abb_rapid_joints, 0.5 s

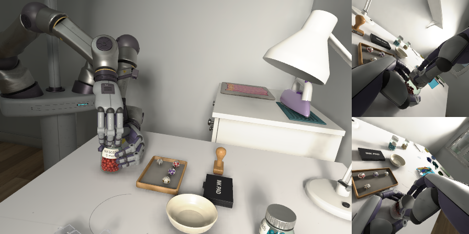R joints -23 65 66 -66 46 83, 722 -35 101, 0 -1 -100, 94 -34 0, 39, tips 23 25 136, 25 81 138, 5 81 138, -14 75 134. L joints -9 73 87 -23 -51 75, 725 -40 54, 32 -93 -19, -94 -33 2, 48, tips 19 -19 137, 25 -83 138, 6 -84 138, -15 -85 134. Camera 1306 -309 374, -73 61 -31, 62 78 9
T_ROB_R: MoveAbsJ [-23.0,64.8,65.8,-65.6,46.1,83.3], vmax, fine, tool0;
T_ROB_R: g_MoveTo 39.4;
T_ROB_R: Set_thumb [23.5,25.1,136.3];
T_ROB_R: Set_index [25.2,81.3,137.8];
T_ROB_R: Set_middle [5.5,80.6,137.6];
T_ROB_R: Set_ring [-13.9,74.9,134.1];
T_ROB_L: MoveAbsJ [-9.5,72.8,87.2,-23.5,-51.3,74.7], vmax, fine, tool0;
T_ROB_L: g_MoveTo 47.8;
T_ROB_L: Set_thumb [18.9,-19.3,136.7];
T_ROB_L: Set_index [25.4,-83.0,138.0];
T_ROB_L: Set_middle [5.5,-84.1,138.0];
T_ROB_L: Set_ring [-14.9,-85.5,133.9];

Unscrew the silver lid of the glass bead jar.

T_ROB_R: MoveAbsJ [-18.9,60.7,68.3,-46.6,26.6,37.2], vmax, fine, tool0;
T_ROB_R: g_MoveTo 25.4;
T_ROB_R: Set_thumb [15.2,45.2,131.1];
T_ROB_R: Set_index [24.1,67.0,134.8];
T_ROB_R: Set_middle [5.5,71.6,135.1];
T_ROB_R: Set_ring [-14.1,74.8,134.1];
T_ROB_L: MoveAbsJ [-9.3,73.0,87.1,-24.8,-51.1,75.1], vmax, fine, tool0;
T_ROB_L: g_MoveTo 32.8;
T_ROB_L: Set_thumb [15.3,-55.4,126.6];
T_ROB_L: Set_index [23.4,-61.1,133.0];
T_ROB_L: Set_middle [5.5,-71.2,134.8];
T_ROB_L: Set_ring [-13.9,-78.8,132.8];
